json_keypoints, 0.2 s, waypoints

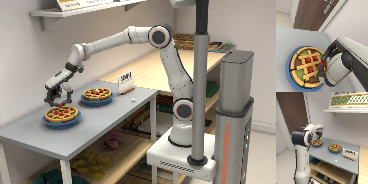R 638 243 937, -1 0 -100, 70 71 -1, 5, tips 25 47 154, 26 82 157, 9 64 89, -14 61 79, -31 60 72. Base. Camera -468 1327 1564, 48 -80 -35, -87 -50 -4
{"arm": {"points": [639.3, 243.5, 1056.6, 629.4, 234.1, 936.7, 646.9, 252.0, 936.5], "thumb": [24.5, 47.0, 154.3], "index": [25.5, 82.2, 156.7], "middle": [9.2, 64.4, 88.9], "ring": [-14.1, 61.2, 79.4], "little": [-31.2, 59.8, 72.2]}, "base": [0.0, 0.0, 0.000]}

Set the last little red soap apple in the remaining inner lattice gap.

{"arm": {"points": [639.0, 242.1, 1056.4, 630.8, 234.6, 936.5, 644.8, 248.9, 936.3], "thumb": [25.2, 52.2, 152.2], "index": [26.6, 77.0, 154.2], "middle": [9.2, 64.4, 88.8], "ring": [-14.3, 61.6, 79.1], "little": [-30.7, 59.7, 72.3]}, "base": [-0.1, 0.1, 0.000]}
